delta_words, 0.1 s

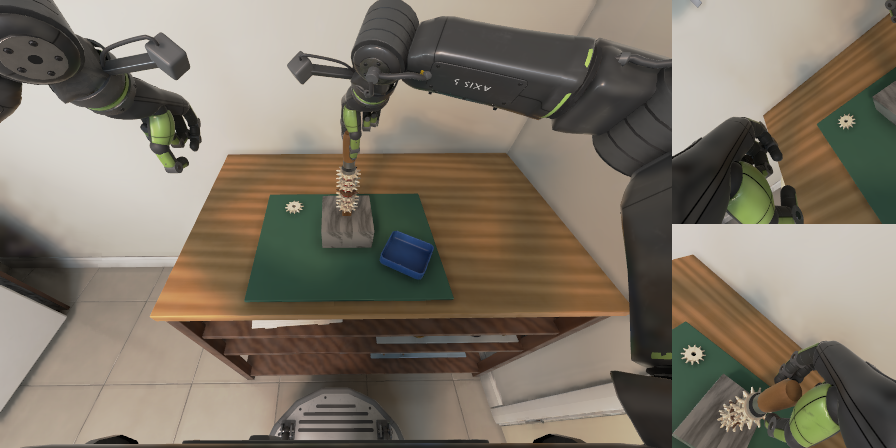R 33 276 452, 0 100 0, -9 0 100, 32, tips 16 23 124, 24 71 125, 6 70 124, -9 40 59, -22 41 53. L -239 239 350, -1 100 0, 0 0 -100, 18, tips 17 -24 106, 17 -70 107, 6 -44 74, -10 -40 66, -22 -40 59. Base. Head 0 49. Camera 1349, 0 75 66, 100 0 0

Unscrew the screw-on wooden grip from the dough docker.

R left 1 away 1 cw 28 open 1t500499500m500501500r500500503l500498502 L away 1 open 1t500500500i500500500m500500499r500500500l500500500 B500500500 E500500
